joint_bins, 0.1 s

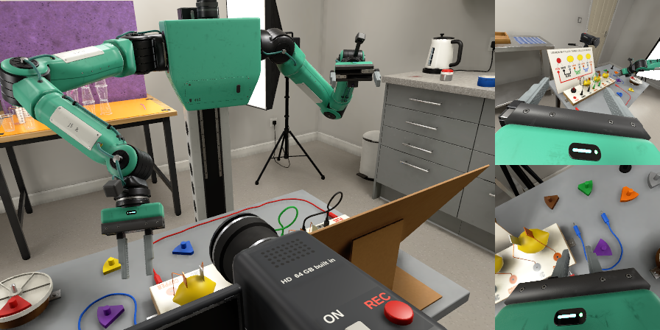R joints 86 46 -109 86 50 -48 -110, 759 -328 84, 60 -8 -80, -13 -99 0, 32. L joints -13 46 29 142 -109 49 -4, 475 323 339, 85 -49 -19, -50 -86 -2, 110. Torso joints 613. Camera 1319 -284 507, -88 28 -38, 32 95 -3

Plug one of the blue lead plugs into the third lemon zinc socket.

127 128 125 119 129 147 115 75 128 128 128 128 128 128 129 255 127
